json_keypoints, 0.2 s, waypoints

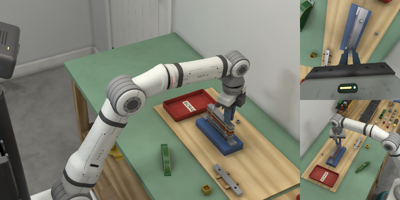R 635 -28 132, 0 0 -100, 92 40 0, 13. Base. Camera -149 -980 1154, 36 70 -62, 89 -46 -1
{"arm": {"points": [634.8, -27.7, 251.7, 619.9, -34.6, 131.7, 650.1, -21.4, 131.7]}, "base": [0.0, 0.0, 0.000]}

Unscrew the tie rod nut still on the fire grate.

{"arm": {"points": [634.5, -28.5, 251.3, 628.0, -36.6, 131.3, 639.6, -20.3, 131.3]}}
